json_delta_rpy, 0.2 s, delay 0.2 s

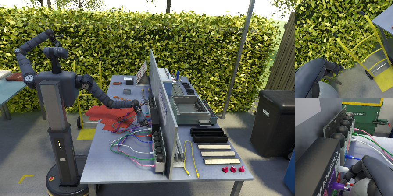R -121 -755 125, -5 -57 -82, -100 8 0, 0, tips 14 39 123, 16 61 125, 7 44 63, -10 41 57, -22 41 52. L 529 146 589, 0 0 -100, -100 0 0, 96, tips 15 12 123, 21 -106 124, 4 -106 125, -13 -107 122, -28 -104 102. Base. Camera -1492 -632 1081, 89 -7 -45, -6 -100 4

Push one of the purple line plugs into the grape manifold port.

{"right": {"position": {"x": 1.3, "y": -1.8, "z": 0.4}}, "left": {"position": {"x": 1.5, "y": -4.3, "z": 0.0}, "rotation": {"roll": 0.2, "pitch": 0.1, "yaw": 0.0}}}
